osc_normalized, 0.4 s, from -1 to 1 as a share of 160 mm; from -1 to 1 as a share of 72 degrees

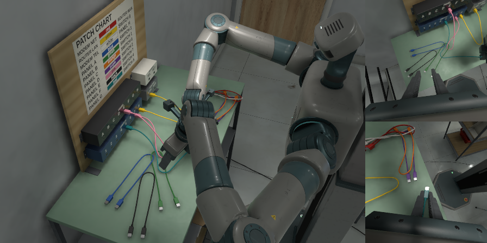R 431 -29 62, -20 -36 -91, -88 48 0, 14. L 474 336 262, 36 -10 -93, -27 -96 0, 36. Base. Camera 211 977 1054, 24 -70 -67, -94 -34 2

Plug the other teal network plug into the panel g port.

[0.296, 0.016, 0.268, 0.006, -0.002, 0.420, 1.00, 0.000, 0.000, 0.000, 0.000, 0.000, 0.000, 0.44, 0.000, 0.000, 0.000]
